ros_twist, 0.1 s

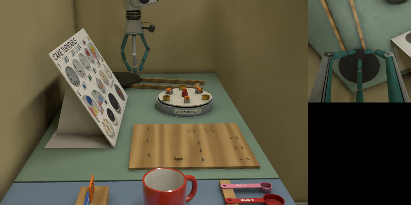R 467 -653 75, 0 0 -100, 99 17 0, 33, tips 0 -22 200, 20 12 199, -19 12 200. Base. Camera 940 700 459, -36 -87 -35, -92 38 -1

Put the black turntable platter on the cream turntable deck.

twist: {linear: {x: 0.000, y: 0.000, z: 0.000}, angular: {x: 0.00, y: 0.00, z: 0.00}}
gripper: {position: 0.032}
thumb: {thumb_x: 0.000, thumb_y: 0.000, thumb_z: 0.000}
index: {index_x: 0.000, index_y: 0.000, index_z: 0.000}
middle: {middle_x: 0.000, middle_y: 0.000, middle_z: 0.000}
cmd_vel: {linear: {x: 0.034, y: -0.139}, angular: {z: 0.00}}
